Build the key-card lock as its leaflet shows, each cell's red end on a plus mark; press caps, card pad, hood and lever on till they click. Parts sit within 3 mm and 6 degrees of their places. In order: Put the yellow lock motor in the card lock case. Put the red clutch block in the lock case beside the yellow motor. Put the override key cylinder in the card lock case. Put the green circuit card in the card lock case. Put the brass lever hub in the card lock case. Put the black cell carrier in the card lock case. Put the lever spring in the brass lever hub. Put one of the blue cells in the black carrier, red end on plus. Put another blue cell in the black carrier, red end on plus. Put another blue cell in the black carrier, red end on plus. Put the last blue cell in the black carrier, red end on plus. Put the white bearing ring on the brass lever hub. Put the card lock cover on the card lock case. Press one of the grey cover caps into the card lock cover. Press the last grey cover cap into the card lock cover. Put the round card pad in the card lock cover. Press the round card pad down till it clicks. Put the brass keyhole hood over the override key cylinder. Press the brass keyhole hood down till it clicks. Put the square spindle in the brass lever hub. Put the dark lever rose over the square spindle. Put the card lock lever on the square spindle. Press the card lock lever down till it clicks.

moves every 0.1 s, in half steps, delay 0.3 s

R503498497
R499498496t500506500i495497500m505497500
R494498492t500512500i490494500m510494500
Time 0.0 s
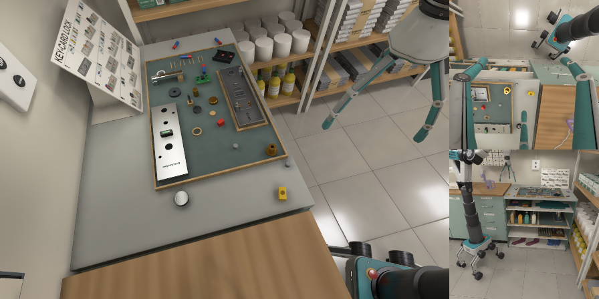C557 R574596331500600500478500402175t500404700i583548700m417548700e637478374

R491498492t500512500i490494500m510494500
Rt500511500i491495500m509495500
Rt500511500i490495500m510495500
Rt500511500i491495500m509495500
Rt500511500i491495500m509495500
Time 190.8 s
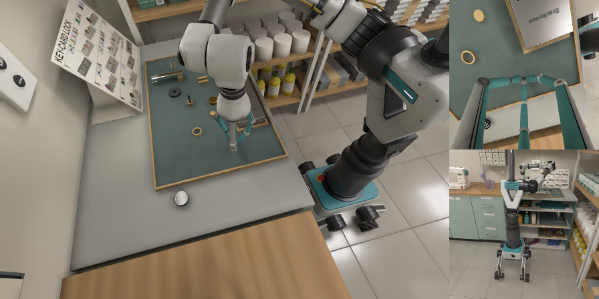C557 R503643347500600500581500442011t500488698i509505699m489506699e515563435

R503484500
R504466504
R504446521e517480522
R506436542
R505442569499500501500
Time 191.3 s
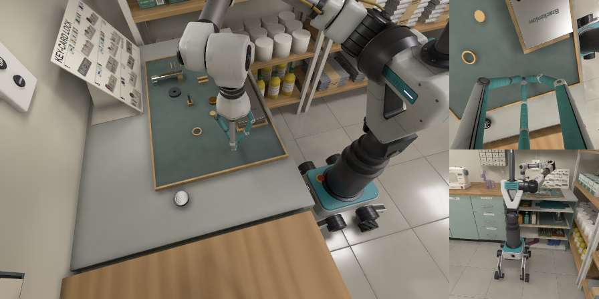C557 R503642347500600500581500442011t500488698i509505699m489506699e515562435

R508458589
R508478603499500501500
R509490607
R511502603499500501500
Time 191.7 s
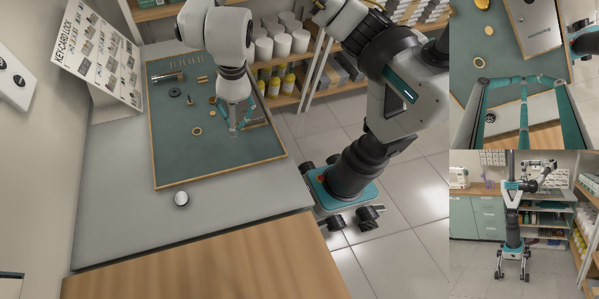C557 R503632354500600500581500442011t500488698i509505699m489506699e519559442

R509510593e546534590
R505516569
R505520544
R503514520
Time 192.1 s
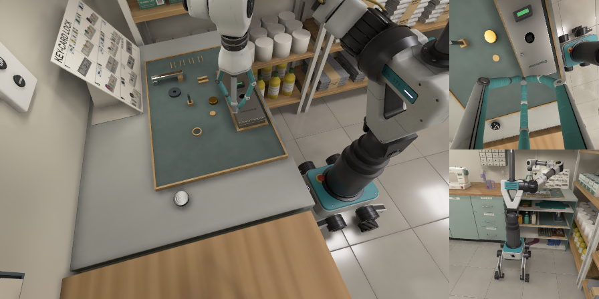C557 R504630373499600498581500442011t500488698i509505699m489506699e527563460

hold
R503500500
hold
hold
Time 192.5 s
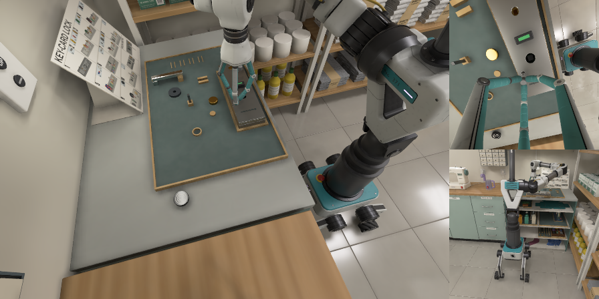C557 R504633383499600498581500442011t500488698i509505699m489506699e532567469

R503504506
R504510513500498500500t500508498i487494495m515492494
R504512513
R503508506
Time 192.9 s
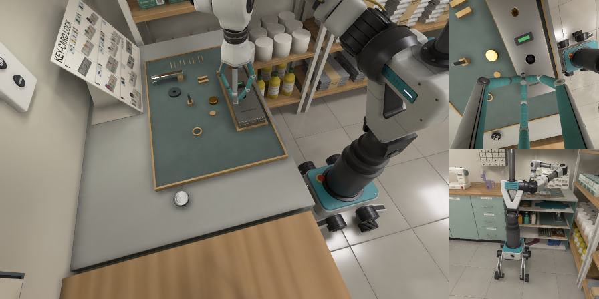C557 R504634383499600498581500442011t500488698i509505699m489506699e532567469

R501504499
R501502499
R501502499
R503504500
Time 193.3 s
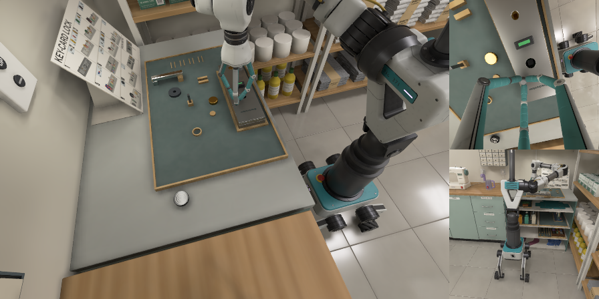C557 R505636385499600498582500443011t500487699i509505699m489506699e532569471

hold
R503500497
hold
hold
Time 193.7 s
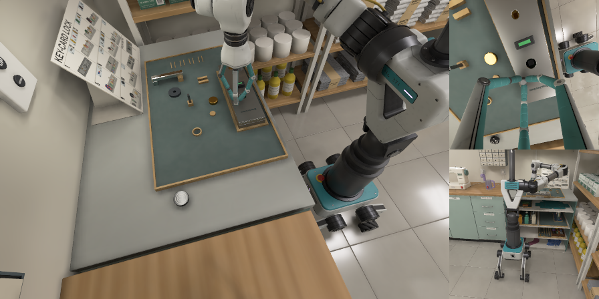C557 R505637385499600498582500443011t500487699i509505699m489506699e532569471

R503504497501500501500t500515495i479489491m523487489
R503510497506500503500t500524490i469483484m533481482
R503514497i468483483m534481481
R503514497i468483483
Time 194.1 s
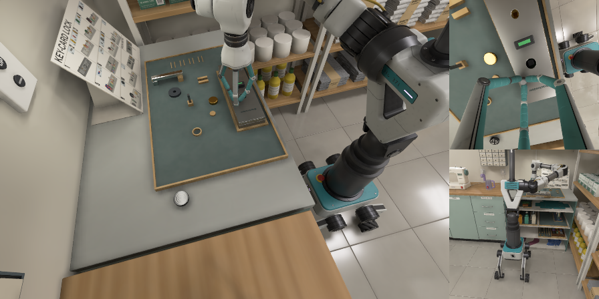C557 R505637385499600498582500443011t500487699i509505699m489506699e532570471

R504516499
R504518499m533480482
R503516497
hold
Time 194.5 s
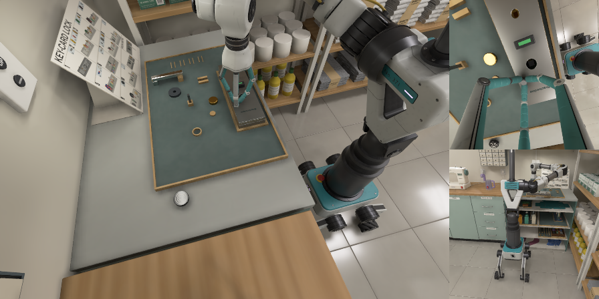C557 R505639385498600500582502443009t500489698i508504699m490507698e531569470

Ri469485485
Rt500525490i468483483m531481484
hold
Rt500521491i472485486m528483486
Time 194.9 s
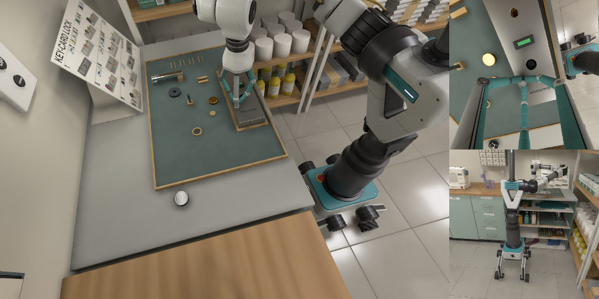C557 R505640385497600500582502443009t500488698i508503698m490507698e531570470

R501500499t500516494i478489490m521486490
R501490499t500513496i482492493m517489493
R501488499t500510498i485495495m513490495
Rt500508498i487495495m511491495
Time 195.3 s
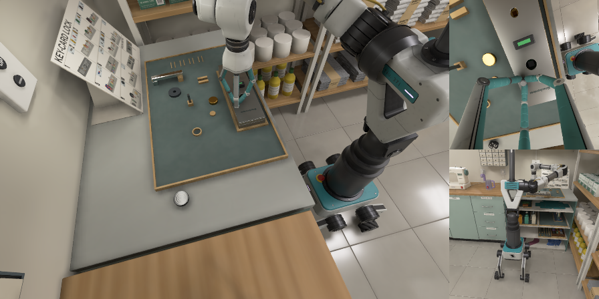C557 R505640385498600500582502443009t500488698i508503698m491507698e531570470

Rt500507498i488496496m510491496
Rt500506498i490496496m509493496
Rt500505499i490497497
Rt500504499i493498498m506495498
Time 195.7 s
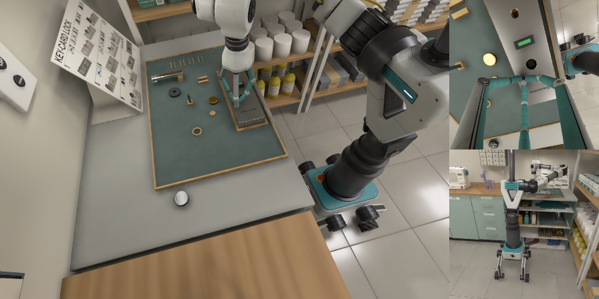C557 R505639385498600500582502443011t500488698i509504699m489507699e531569470

Rt500501499i498499499m502498499
Rt500500499i500500499m499500500
Rt500499500i501500500m499501500
Rt500498500i501501500m499501500
Rt500498500i502501500m498501500
Rt500496500i503502500m497502500
Rt500498500i504503500m497501500
Rt500498501i504503500
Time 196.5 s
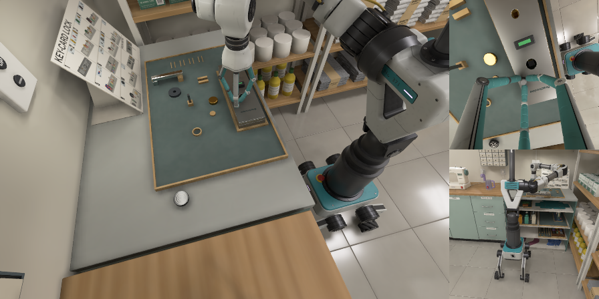C557 R505638385498600500582502443016t500485699i511505699m487509700e531569470

hold
R503496497t500497501i504503500m497501500
R500480492t500492500i508505500m492504500
R496462482500498500500t500487500i512507500m488506500e496482484
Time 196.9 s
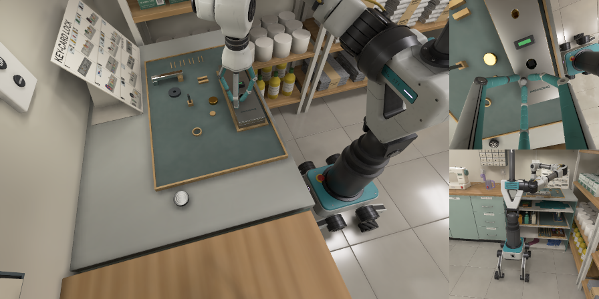C557 R505638385498600500582502443024t500482699i516508699m484510700e531569470

R480452455500494500500t500487500i511507500m488507500e481470459
R464454425500492500500m493504500e464466431
R451468401500488500500e453468408
R444480389500486500500t500499500
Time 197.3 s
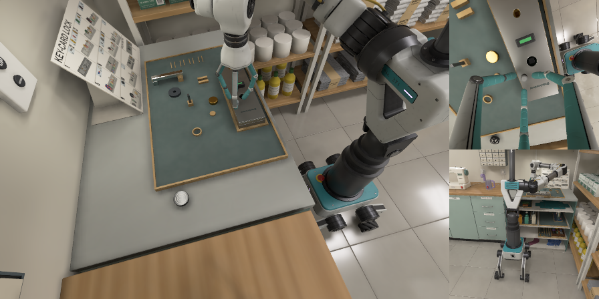C557 R504634383498600500582502443047t500470700i526515699m474515700e531568468

R444488383500486500500
R442492382500486500500
R441496380500486500500
R441498380499484501500
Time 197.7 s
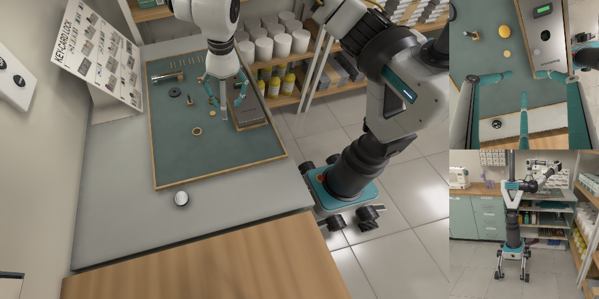C557 R496630369499600500586501448057t500465700i530518699m470517700e523561453

R441498380499484501500
R441498380499484501500
R441500380499486501500
R442506382499486501500
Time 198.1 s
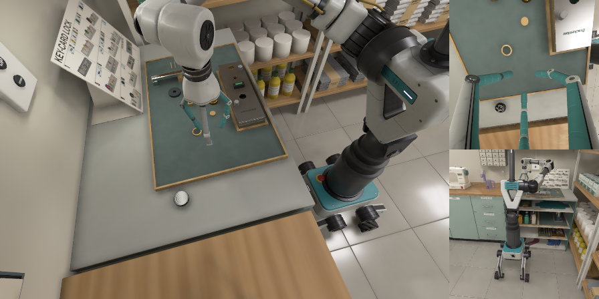C557 R484629345500600501591501458057t500465700i530518699m470517700e515560430

R444516386499486501500
R447530394499486501500
R454552410497488503500
R464570428497492503500
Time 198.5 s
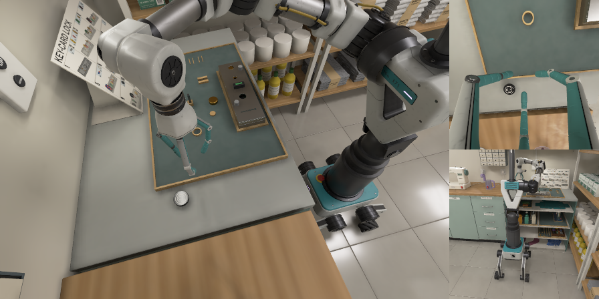C557 R473630323501600501594500466057t500465700i530518699m470517700e511563406

R478570456
R490558479500498503500
R499534493
hold
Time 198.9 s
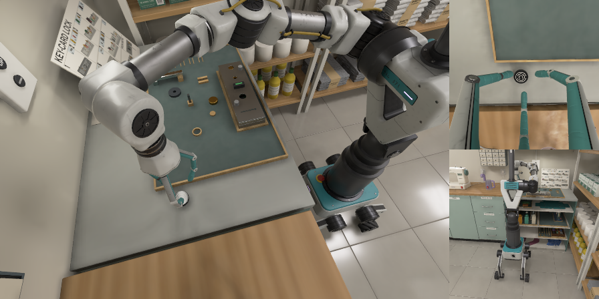C557 R465640307501600500596499473057t500465700i530518699m470517700e511572385

hold
hold
R503510500
R503522500
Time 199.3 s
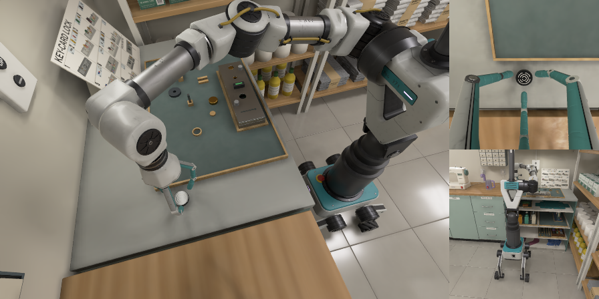C557 R464646306500600500596500473057t500465700i530518699m470517700e511576382

R503528500
R501522499
R501512499
hold
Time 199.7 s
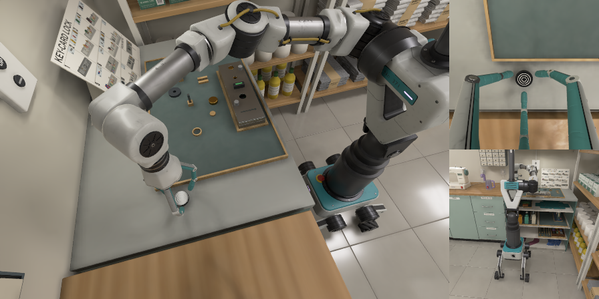C557 R464648306500600500596500473057t500465700i530518699m470517700e510577383

hold
R504498499t500503500i498499500m503498500
Rt500505500i496497500m505497500
Rt500505500
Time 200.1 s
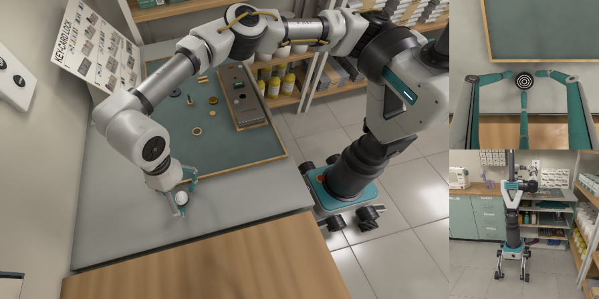C557 R463651306500600500596500473057t500465700i530518699m470517700e510579383

Rt500505500i496497500m505497500
Rt500505500i496498500m505497500
Rt500505500i496498500m505497500
Rt500505500i496498500m505497500
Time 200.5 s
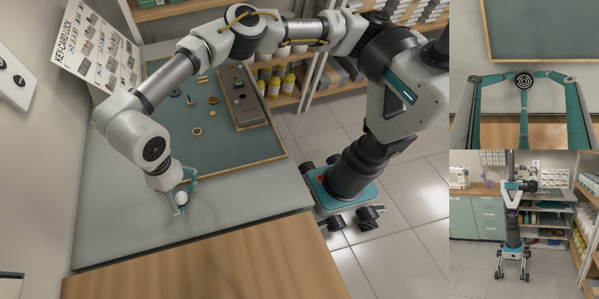C557 R464651306500600500596500473047t500470700i527515699m474515700e510579383

Rt500503499i496498499m504498499
R503498500t500507498i491495497m510495497
Rt500511496i485491495m515491494
R503496500
R503490500t500510497
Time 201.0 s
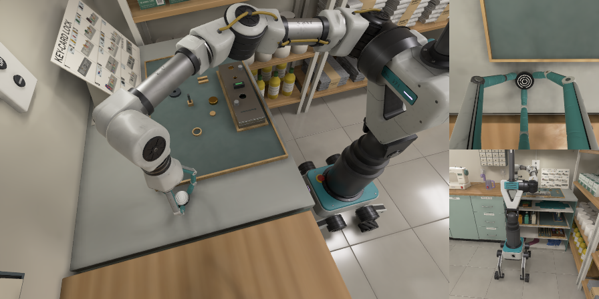C557 R464651306500600500596500473040t500474700i524514700m478513700e510579383

R503480500m514492496
R503472500
R504468499
R504476499
